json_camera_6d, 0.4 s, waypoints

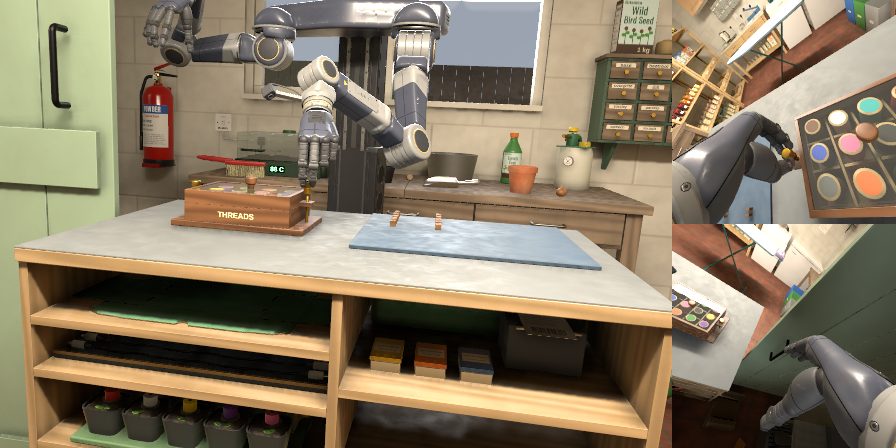R -393 -439 1355, -5 98 18, -36 16 -92, 96, tips 15 -12 123, 21 106 124, 4 106 125, -13 107 122, -28 104 102. L -56 -87 1083, -5 99 16, -6 -17 98, 10, tips 15 -35 124, 24 -60 126, 6 -61 125, -10 -43 56, -22 -42 51. Base. Camera 1115, 5 -98 -18
{"right": {"position": [-0.393, -0.439, 1.355], "rotation": [0.931, 0.109, -0.349, -0.363, 0.155, -0.919], "gripper": 0.096, "thumb": [0.015, -0.012, 0.123], "index": [0.021, 0.106, 0.124], "middle": [0.004, 0.106, 0.125], "ring": [-0.013, 0.107, 0.122], "little": [-0.028, 0.104, 0.102]}, "left": {"position": [-0.056, -0.087, 1.083], "rotation": [-0.997, -0.039, -0.069, -0.061, -0.167, 0.984], "gripper": 0.010, "thumb": [0.015, -0.035, 0.124], "index": [0.024, -0.060, 0.126], "middle": [0.006, -0.061, 0.125], "ring": [-0.010, -0.043, 0.056], "little": [-0.022, -0.042, 0.051]}, "base": [0.000, 0.000, 0.000]}

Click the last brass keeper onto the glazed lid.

{"right": {"position": [-0.393, -0.439, 1.356], "rotation": [0.931, 0.110, -0.349, -0.363, 0.156, -0.919], "gripper": 0.096, "thumb": [0.015, -0.012, 0.123], "index": [0.021, 0.106, 0.124], "middle": [0.004, 0.106, 0.125], "ring": [-0.013, 0.107, 0.122], "little": [-0.028, 0.104, 0.102]}, "left": {"position": [-0.055, -0.079, 1.086], "rotation": [-0.997, -0.039, -0.069, -0.062, -0.167, 0.984], "gripper": 0.000, "thumb": [0.017, -0.052, 0.118], "index": [0.022, -0.050, 0.123], "middle": [0.006, -0.054, 0.122], "ring": [-0.010, -0.043, 0.056], "little": [-0.021, -0.041, 0.051]}, "base": [0.000, 0.000, 0.000]}
